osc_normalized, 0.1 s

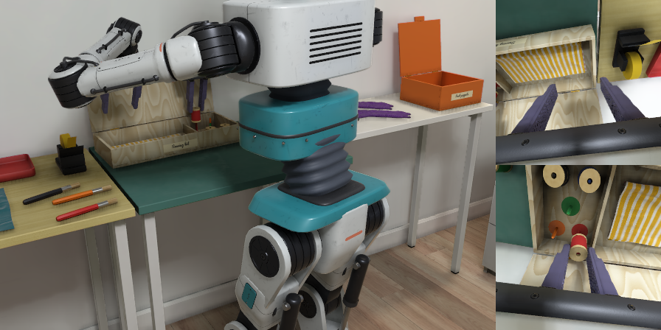R 650 -127 102, 25 -4 -97, 17 99 0, 31. L 584 185 180, 49 -8 -87, 17 98 0, 78. Base. Camera -813 889 580, 71 -60 -36, -65 -76 -2

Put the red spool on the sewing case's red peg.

[0.000, 0.000, -0.007, 0.000, 0.000, 0.000, 0.67, 0.000, 0.000, 0.000, 0.000, 0.000, 0.000, -0.23, 0.000, 0.000, 0.000]
